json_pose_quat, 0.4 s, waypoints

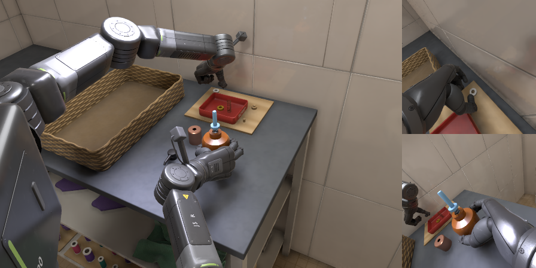R 421 319 893, 15 90 -42, 99 -16 0, 64, tips 16 8 124, 24 87 125, 6 87 125, -10 43 56, -22 42 51. L 520 674 861, 23 13 -97, 48 -88 0, 20, tips 16 -23 106, 17 -72 107, 6 -43 75, -10 -40 66, -21 -39 59. Base. Camera 261 -326 1472, 15 77 -63, 97 -24 -7
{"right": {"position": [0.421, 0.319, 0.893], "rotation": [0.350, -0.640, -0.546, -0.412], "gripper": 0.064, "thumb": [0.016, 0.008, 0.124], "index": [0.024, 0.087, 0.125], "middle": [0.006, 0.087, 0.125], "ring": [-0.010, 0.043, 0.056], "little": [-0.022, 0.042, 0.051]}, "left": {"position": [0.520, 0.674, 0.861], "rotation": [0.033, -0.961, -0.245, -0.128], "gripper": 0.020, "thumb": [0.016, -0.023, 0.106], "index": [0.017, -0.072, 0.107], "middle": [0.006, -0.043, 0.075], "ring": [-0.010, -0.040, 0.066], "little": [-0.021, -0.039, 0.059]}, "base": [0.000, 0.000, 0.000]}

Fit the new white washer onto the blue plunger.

{"right": {"position": [0.421, 0.319, 0.892], "rotation": [0.351, -0.641, -0.545, -0.411], "gripper": 0.049, "thumb": [0.018, 0.056, 0.110], "index": [0.022, 0.063, 0.122], "middle": [0.006, 0.062, 0.119], "ring": [-0.011, 0.043, 0.055], "little": [-0.022, 0.041, 0.051]}, "left": {"position": [0.521, 0.675, 0.823]}}
